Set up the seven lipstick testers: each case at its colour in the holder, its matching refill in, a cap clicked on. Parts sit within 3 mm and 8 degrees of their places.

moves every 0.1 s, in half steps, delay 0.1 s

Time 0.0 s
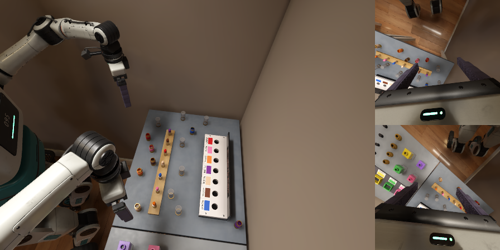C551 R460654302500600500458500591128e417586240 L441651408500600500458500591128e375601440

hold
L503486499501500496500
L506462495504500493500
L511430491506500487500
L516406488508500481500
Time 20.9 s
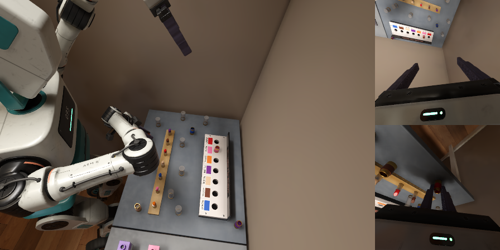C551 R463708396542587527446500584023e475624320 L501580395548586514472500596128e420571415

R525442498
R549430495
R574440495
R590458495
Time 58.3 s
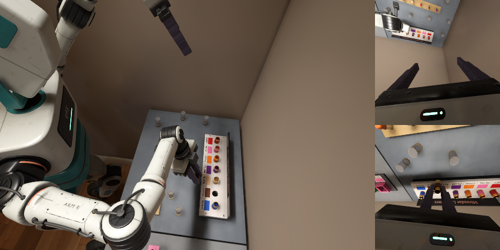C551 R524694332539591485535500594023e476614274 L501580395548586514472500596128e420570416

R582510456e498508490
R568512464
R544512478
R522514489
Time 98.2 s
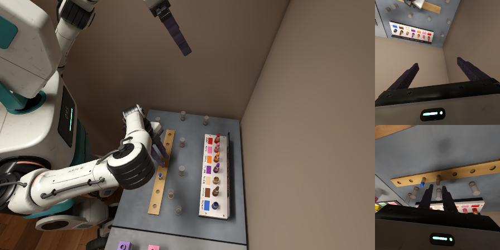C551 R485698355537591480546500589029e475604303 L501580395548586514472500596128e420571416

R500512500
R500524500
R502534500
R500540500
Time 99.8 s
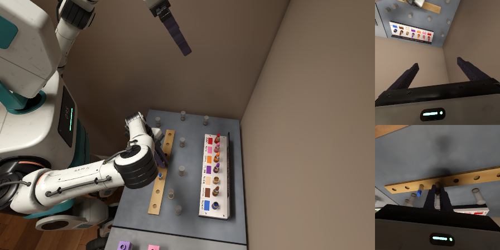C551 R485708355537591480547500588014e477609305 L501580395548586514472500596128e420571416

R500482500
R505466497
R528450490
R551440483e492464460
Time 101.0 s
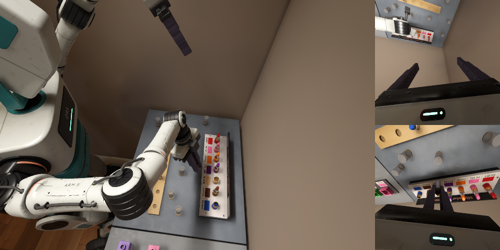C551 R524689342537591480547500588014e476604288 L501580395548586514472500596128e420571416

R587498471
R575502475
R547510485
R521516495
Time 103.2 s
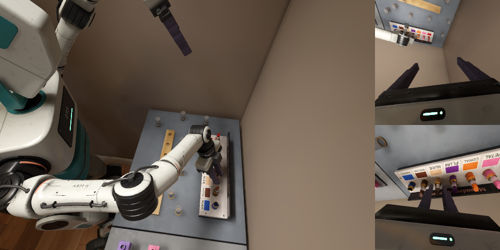C551 R543697336537591480547500588029e478613290 L501580395548586514472500596128e420571416

R494448499
R484422502
R465414503
R434438506
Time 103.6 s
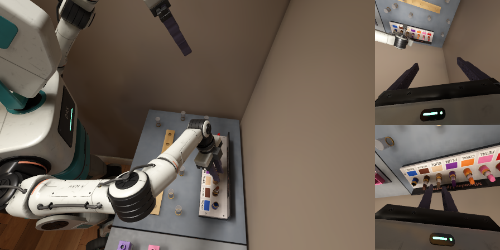C551 R541687336538591480547500588029e477608288 L501580395548587514472500596128e420571416

R410476507
R400510507e487476480
R400530507e492484489
R398540509
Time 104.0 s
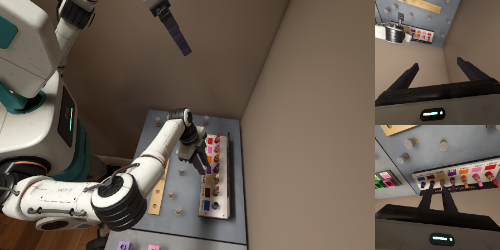C551 R524680337538590481546499589029e473600282 L501580395548587513472500596128e420571416

R398542509
R400544507
R402544507
R408540508
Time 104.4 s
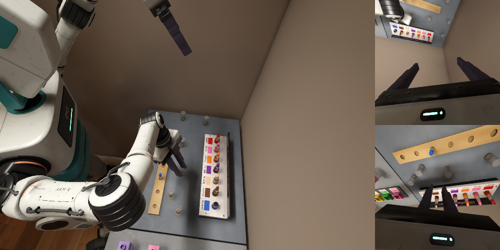C551 R502688339538590480547499588029e473599283 L501580395548587514472500596128e420571416

R420536506e505504531
R447530504e504504525
R471524502
R488514500
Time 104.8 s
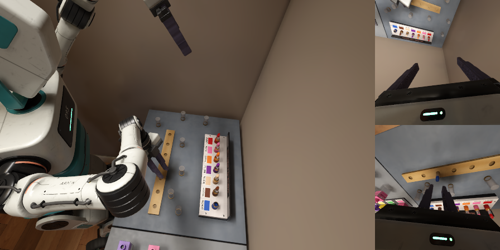C551 R485696340538590480547500588029e474600289 L500580395548586514472500596128e420571416

hold
hold
hold
R500510500
R500524500
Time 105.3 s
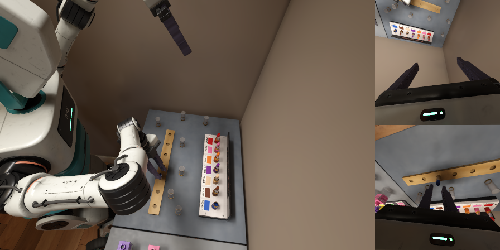C551 R483698340537591480547500588029e475601290 L501580395548586514472500596128e420571416

R500536500
R500540500
R502532500
R502522500
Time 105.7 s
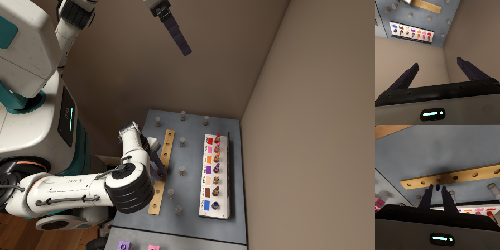C551 R483705340537591480547500588029e476606292 L501580395548586514472500596128e420571416

hold
hold
hold
R500500500500500500471
hold
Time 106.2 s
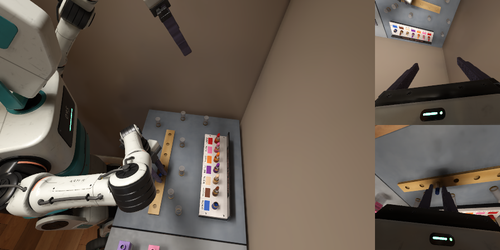C551 R483708340537591480547500588029e477607292 L501580395548586514472500596128e420571416

hold
hold
hold
hold
R500492500
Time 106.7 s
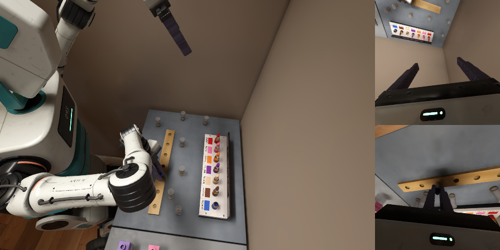C551 R483708340537591480547500588014e477607292 L501580395548586514472500596128e420571416

R505478497
R524468485
R553468470
R577470459
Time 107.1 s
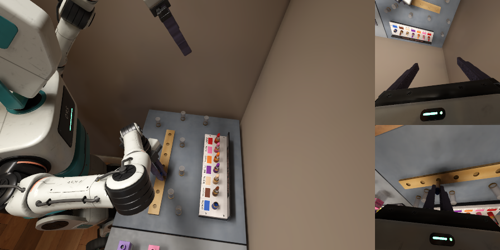C551 R486704339537591480547500588014e476605289 L501580395548586514472500596128e420571416

R584474454
R586476454e486490447
R586478454
R588478455
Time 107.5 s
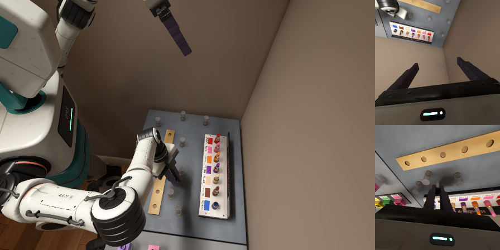C551 R503698329537591480547500588014e473603276 L501580395548586514472500596128e420571416

R588478453
R588478453
R586480454e496522471
R582482456e499526478
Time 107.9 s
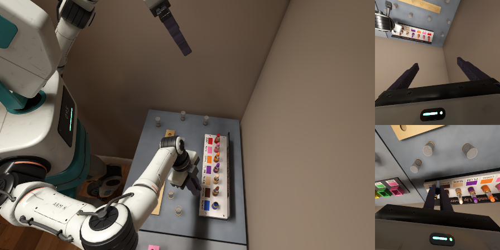C551 R523693319537591480547500588014e471604268 L501580395548586514472500596128e420571416

R573486458
R555492472
R533502483
R517506492
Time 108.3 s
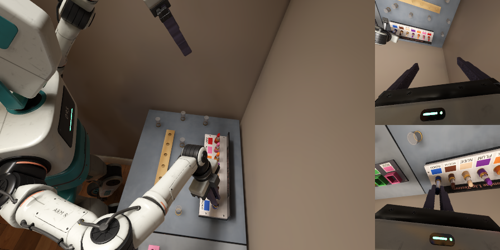C551 R538690311537591480547500588014e471608265 L501580395548586514472500596128e420571416

hold
R500502500
hold
hold
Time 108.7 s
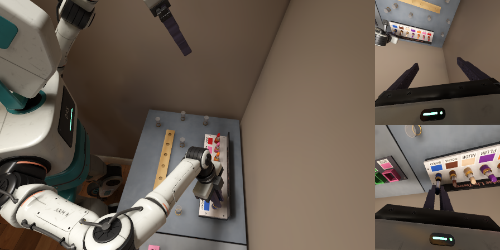C551 R540691310537591480547500588014e472609265 L501580395548586514472500596128e420571416

hold
R500506500
R500512500
R500518500
R500520502
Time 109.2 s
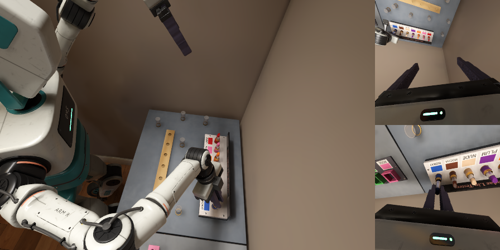C551 R540692310537591480547500588014e472610265 L501580395548586514472500596128e420571416

R500520502
R500520500500498500515
R500512500
hold
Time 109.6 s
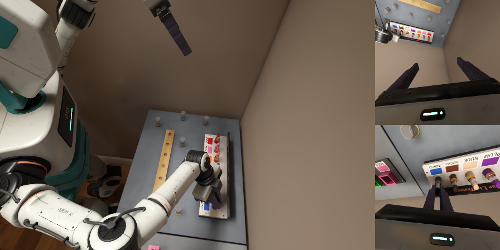C551 R540697310537591480546500589014e473612266 L501580395548586514472500596128e420571416

hold
R500496500500502500500
R500476500500506500500
R498452500500510500500
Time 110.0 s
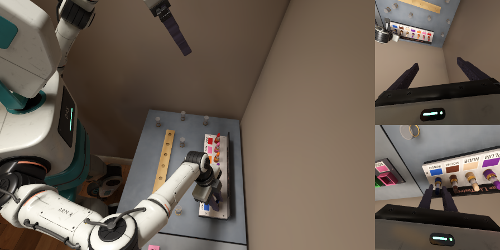C551 R540697310537591480547500588029e473612266 L501580395548586514472500596128e420571416

R496426499500516500500
R490412500500520500503
R471426508500520500500
R450458513500520500506e491468507
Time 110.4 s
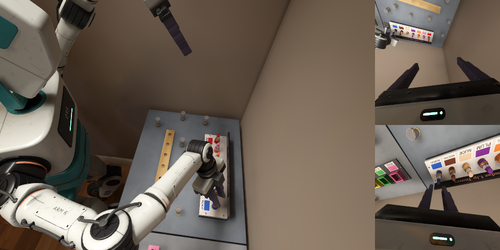C551 R539682310535591476556500583029e471606267 L501580395548586514472500596128e420571416

R431500518500522500500e495480507
R418532522500522502507e502496510
R414546523500522502500e506502513
R412548523500522500500
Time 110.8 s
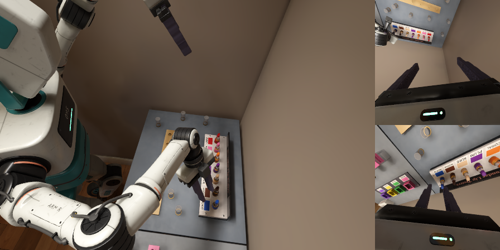C551 R525680314531591471569500573038e470602268 L501580395548587514472500596128e420571416

R410548523500522500500
R412548523500522502500
R422546523500520502500
R435542518500516502500
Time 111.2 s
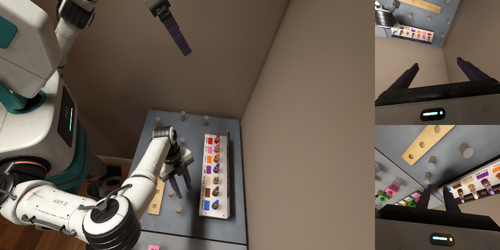C551 R505691319526590466580500561038e472603273 L501580395548586514472500596128e420571416

R458532512502510500500
R479524507502506500500
R491514503
hold
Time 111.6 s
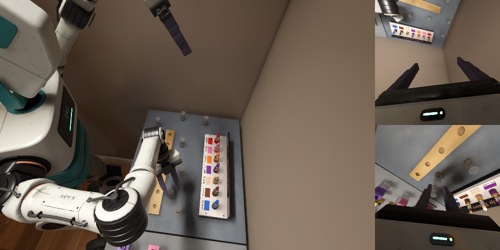C551 R495698321523591464584499553038e475606277 L501580395548586514472500596128e420571416

hold
hold
R502522498
R500542498
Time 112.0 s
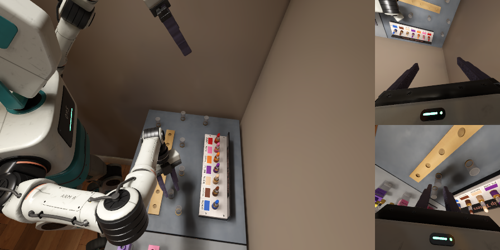C551 R495699322523591465585500553038e475606277 L501580395548586514472500596128e420571416

R500544498e506514511
R500534500e505510509
R500518502
R500506500
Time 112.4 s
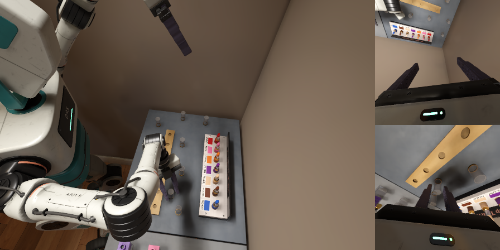C551 R495708321523591464585500553038e476610280 L501580395548587514472500596128e420571416

hold
R500500500500500500462
hold
hold
hold
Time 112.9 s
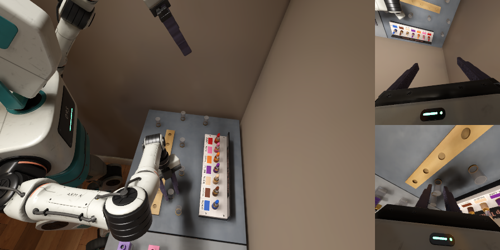C551 R495708321523591464585500553038e476610280 L501580395548586514472500596128e420571416

hold
hold
R502498500
R508486499
R518474499
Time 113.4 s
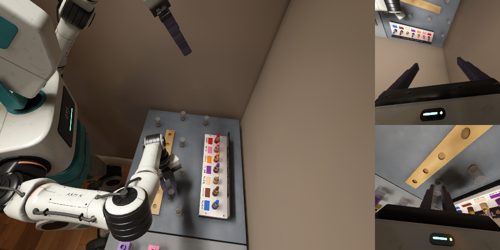C551 R495708321523591464585500553024e476610280 L501580395548586514472500596128e420571416

R540460500
R562448501
R575442501
R579442500
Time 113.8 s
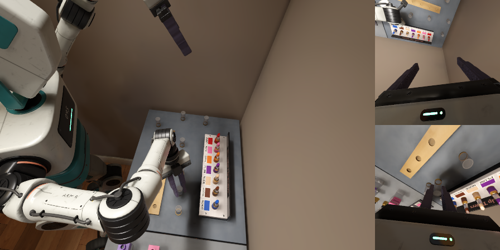C551 R506698321522591464585500553024e475607278 L501580395548586514472500596128e420571416

R583444502
R583446502
R585448501
R585452501
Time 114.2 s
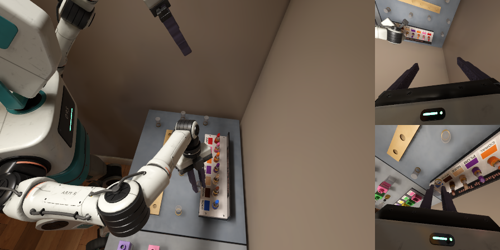C551 R524686322522591464585500553024e475605281 L501580395548586514472500596128e420571416

R579464502
R568478502
R544498501
R520514499
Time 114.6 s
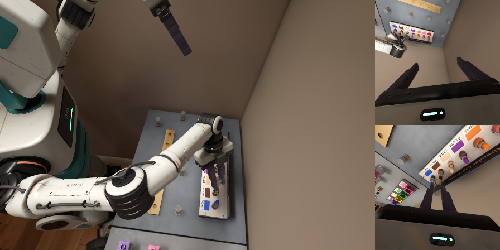C551 R540679322522591464585500553024e476606289 L501580395548586514472500596128e420571416

R506514499
hold
hold
hold
R498512500
